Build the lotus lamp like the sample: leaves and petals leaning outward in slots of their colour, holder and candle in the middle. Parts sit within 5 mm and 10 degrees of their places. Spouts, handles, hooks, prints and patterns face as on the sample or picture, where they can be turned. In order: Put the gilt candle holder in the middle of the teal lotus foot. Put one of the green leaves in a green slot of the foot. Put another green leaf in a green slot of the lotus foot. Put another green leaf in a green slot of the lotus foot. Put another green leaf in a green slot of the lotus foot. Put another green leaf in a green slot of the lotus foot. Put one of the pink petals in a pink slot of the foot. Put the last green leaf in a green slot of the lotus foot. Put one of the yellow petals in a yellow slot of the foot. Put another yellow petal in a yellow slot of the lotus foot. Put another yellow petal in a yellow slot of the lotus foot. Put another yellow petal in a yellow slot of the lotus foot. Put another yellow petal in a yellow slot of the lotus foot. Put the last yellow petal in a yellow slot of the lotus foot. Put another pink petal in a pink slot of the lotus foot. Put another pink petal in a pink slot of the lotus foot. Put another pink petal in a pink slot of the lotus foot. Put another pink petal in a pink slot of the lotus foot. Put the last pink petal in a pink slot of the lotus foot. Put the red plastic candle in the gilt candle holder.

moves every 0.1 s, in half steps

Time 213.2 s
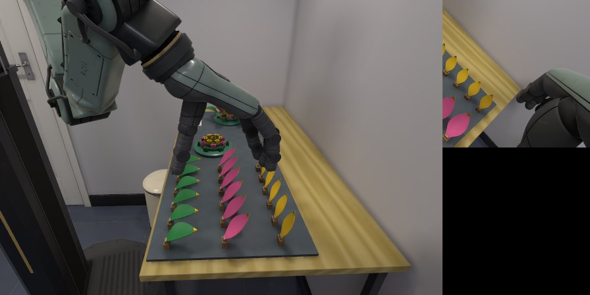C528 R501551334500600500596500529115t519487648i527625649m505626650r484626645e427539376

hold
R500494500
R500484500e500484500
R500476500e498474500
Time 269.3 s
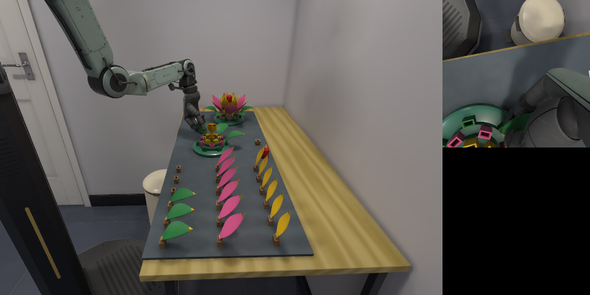C528 R479610498558561446463578550000t519546649i530563650m508562651r487552568e411546447

Rt500499500i500501500m500501500
hold
Rt500499500i500501500
Ri500501500m500501500
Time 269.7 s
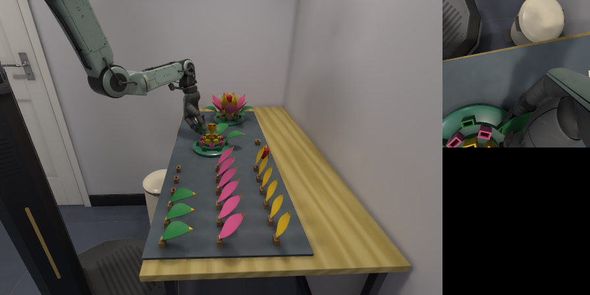C528 R479610498558562446463578550000t519544649i531564650m508564651r487552568e411546447

Rt500497500i500503500m500504500
R498500502t500493500i500509500m500509500r500498504
R491494513506504501500t500491499i500512500m500511499r500497507
R485488525512506502500t500491500i500510500m500510500r500497508
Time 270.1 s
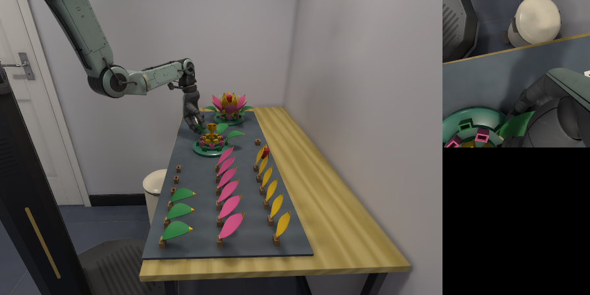C528 R478609500557563447463577553017t519537649i531574650m508574650r487549573e411546447

R478484540516512503500t500495500i500506500m500506500r500499506
R474484548514516503500t500499500r500500505
R475480542512516502500
R478476528510516502500
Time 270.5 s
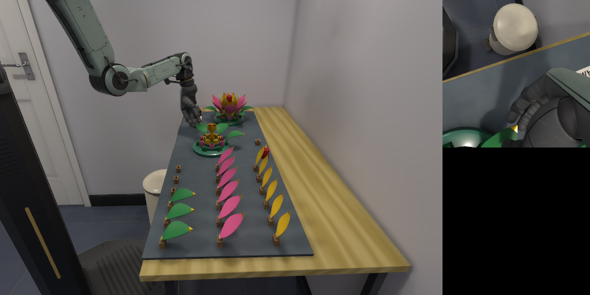C528 R472605509550569448468570564024t519534649i531578650m508578650r487549579e411546450

R484466511508518500500
R487460493508520500500
R493460464506528501500
R501464437504536501500
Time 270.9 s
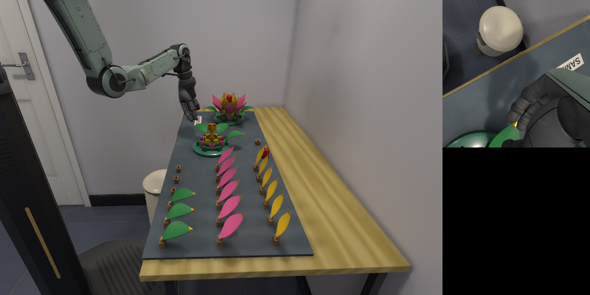C528 R469597504539573444481566572024t519535649i531578650m508578650r487549579e410547447

R507476416502540500500
R510490400502540500500
R513498395500540500500
R513502395498540500500
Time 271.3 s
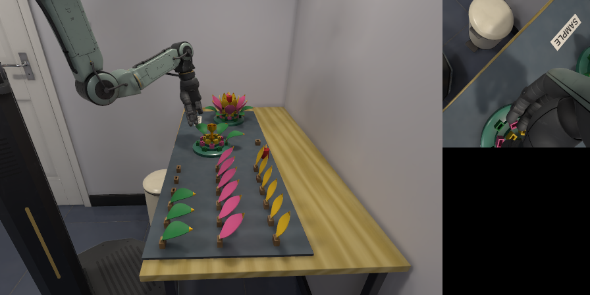C528 R471595483520574436503565576024t519535649i531578650m508578650r487549579e406549437

R513504396498540500500
R513506396500540500500
R515508395500540500500
R518508393498540500500
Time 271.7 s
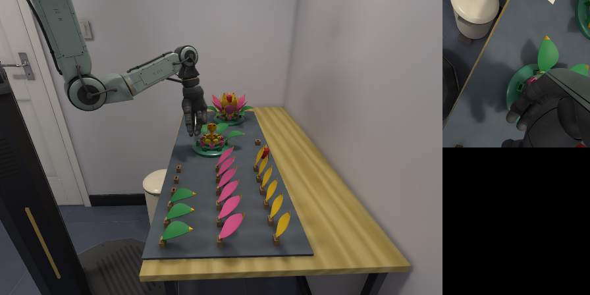C528 R473596460500575434526564572024t519535649i531578650m508578650r487549579e400550428

R519510394498540500500
R521510396498540500500
R521510394498540500500
R521510394498540500500
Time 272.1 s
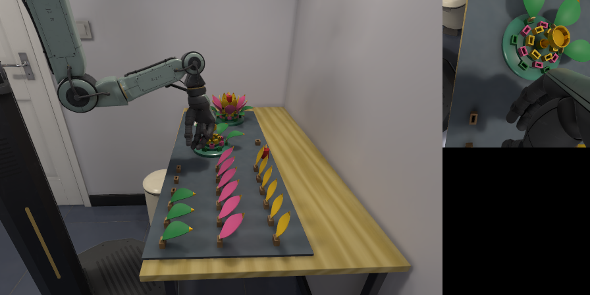C528 R476598437479575438547564561024t519535649i531578650m508578650r487549579e398550426

R523510395500540498500
R523510395500538498500
R521512394498538498500
R521512394498540500500
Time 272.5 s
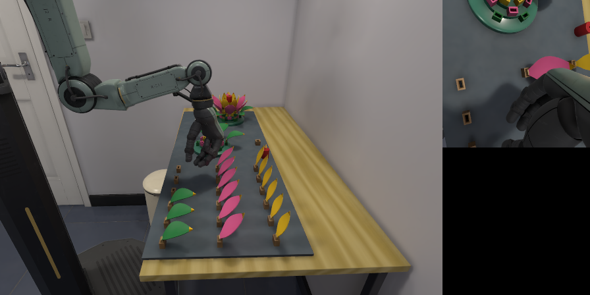C528 R480601414462576448564563545024t519535649i531578650m508578650r487549579e400550425

R521514394498540500500
R519518396498538500500
R514522409498536502500
R509526426497532505500
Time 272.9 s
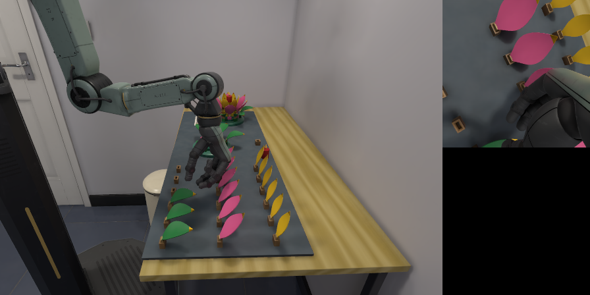C528 R483605394447575461573564525024t519535649i531578650m508578650r487549579e408549422

R502528449496526507500
R492528468498520510500
R477524481498518512500
R466520487500516512500
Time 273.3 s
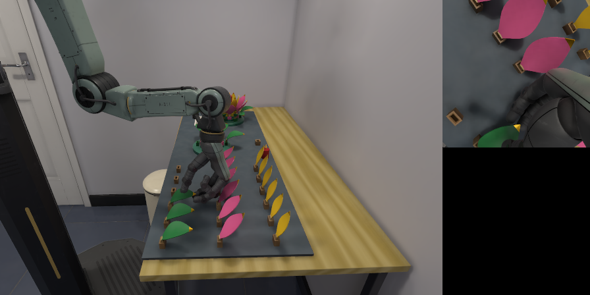C528 R479610388435570470570570512024t519535649i531578650m508578650r487549579e414548420

R456520493501514516500
R453520499502512521500
R465514501502506519500
R479508502503500515500
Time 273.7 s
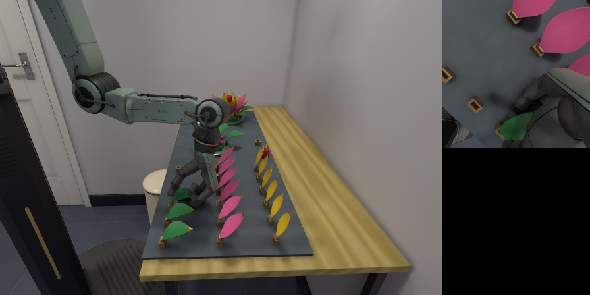C528 R470613388424561476561579509024t519535649i531578650m508578650r487549579e414548419

R492504500
R498502500500500502500
hold
hold
Rt500502500i500498500m500498500
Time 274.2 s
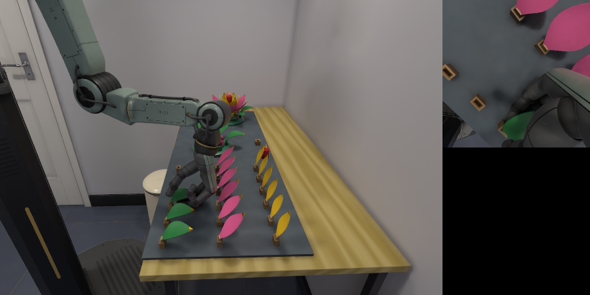C528 R469614388423559476559580509024t519535649i531578650m508578650r487549579e415548419

Rt500505500i500494500m500494500
hold
Rt500504500i500494500m500494500
Rt500504500i500494500m500494500
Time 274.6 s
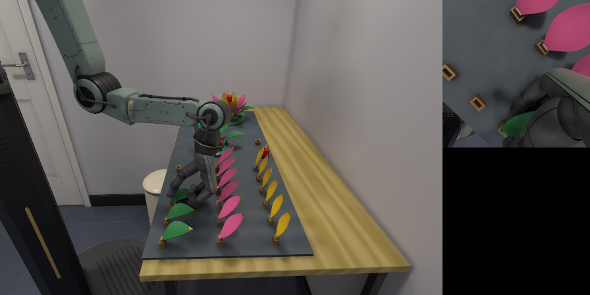C528 R469614388423559476559580509013t519539649i531572650m508572650r487549579e415548419

Rt500504500i500494499m500494499
Rt500504500i500494499m500494499
Rt500504500i500494500m500495500
Rt500504500m500496500
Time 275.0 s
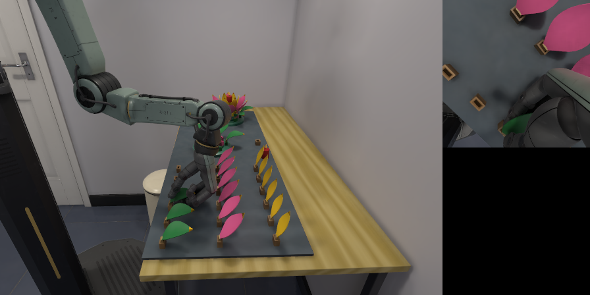C528 R469614388423559476559580509001t520544649i531564650m508564650r487549579e415548419

Rt500504500
Rt500502499m500499499
Rt500505498i499497498m500497498r500500498
R498496500t501507497i499496498r500500496
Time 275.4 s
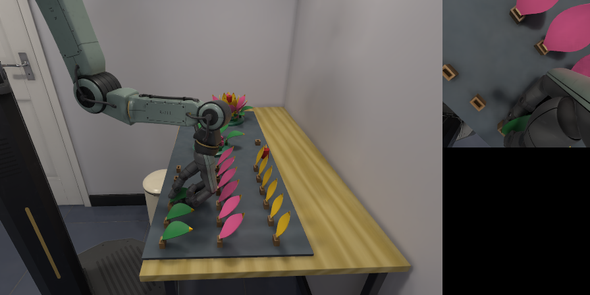C528 R469614388423559476559580509000t520545649i531563650m508563650r487549579e415548419

R498480500
R500464500t501507498i499496499m499496499r500500497
R501458504500504498500r500500497
R504460511501510496500r500500497
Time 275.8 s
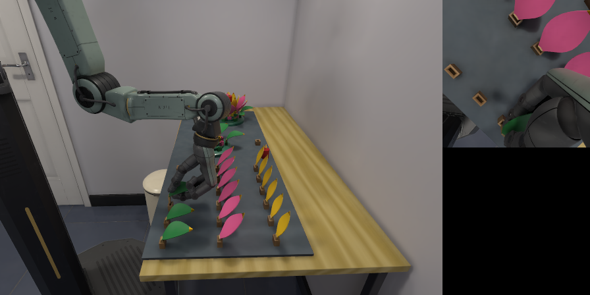C528 R469607388424560477560580509000t520546648i531562650m508562650r487549574e414548419

R507472526501522494500r500500497
R512484541502536492500r500501497
R514494554502548490500
R514500560502556488500r500501497
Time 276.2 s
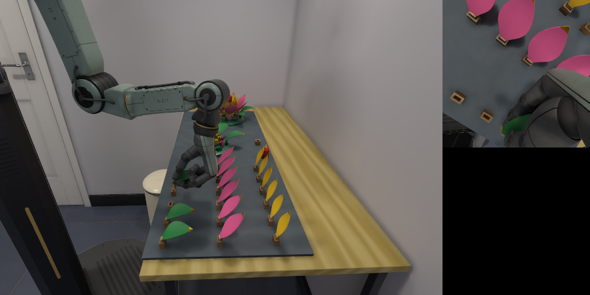C528 R472603397424565497565576493000t520546648i531562650m508562650r487550571e413548420

R514502564500560490500
R512500564501562494500
R510500563503560496500r499502498
R508500563503560496500
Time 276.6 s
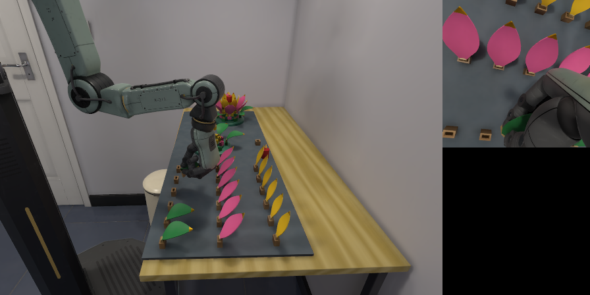C528 R475604413434569530560572465000t520546648i531562650m508562650r487551568e409549422

R507496565502560498500
R505494566502560500500
R505492566504560503500
R505490566505558503500
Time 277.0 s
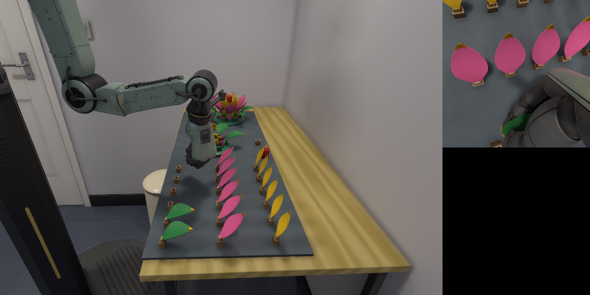C528 R477603429454569556539573443000t520546648i531562650m508562650r486552567e403550423

R505488564505556503500
R503488566505556503500
R503488568507556504500
R503488568508556502500
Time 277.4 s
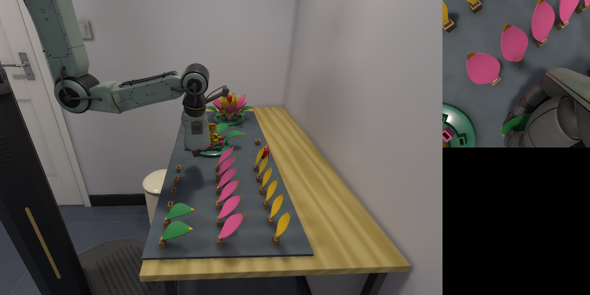C528 R479600444481565573511576435000t520546648i531562650m508562650r486552567e397550425

R503490566508556502500
R501496564510552502500
R501506557508546500500
R501518545506538499500
